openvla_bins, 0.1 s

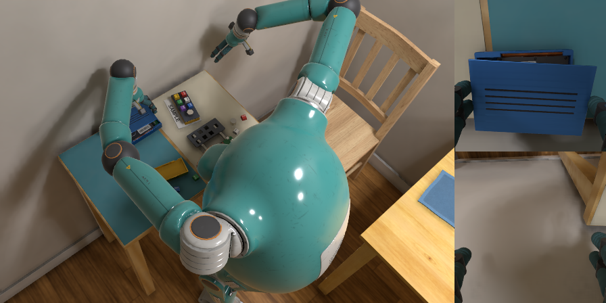R 12 -390 1575, -23 12 97, -77 59 -26, 126, tips 0 -75 145, 12 74 146, -12 74 146. L -312 -114 1421, -5 50 87, -80 49 -33, 126, tips 0 72 145, 12 -71 147, -12 -71 146. Base. Camera 1249, 7 -51 -86

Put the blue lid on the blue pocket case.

128 128 128 128 128 128 255 128 128 128 128 128 128 128 128 128 129 129 132 127 125 123 224 128 128 128 128 128 128 128 128 128 128 128 128
